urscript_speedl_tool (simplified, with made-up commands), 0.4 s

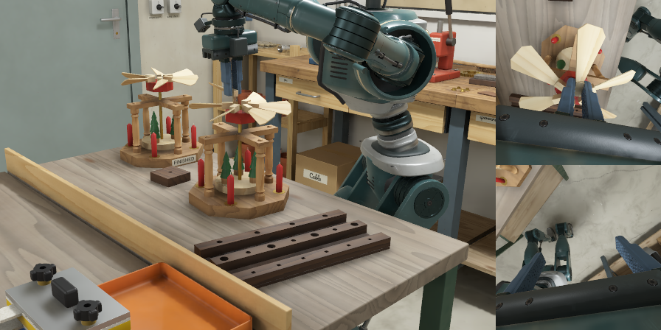R -6 140 1840, 0 100 0, -17 0 99, 110. L -32 253 1271, 5 100 4, 83 -6 55, 12. Base. Camera 500, 0 32 95, 100 -1 0

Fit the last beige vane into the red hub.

right: speedl(in_tool([0.000, 0.000, 0.000, 0.00, 0.00, 0.00]), a=5)
right: rq_move(0)
left: speedl(in_tool([-0.003, -0.001, 0.014, -0.03, 0.02, -0.01]), a=5)
left: rq_move(255)
set_base([0.000, 0.000, 0.000])
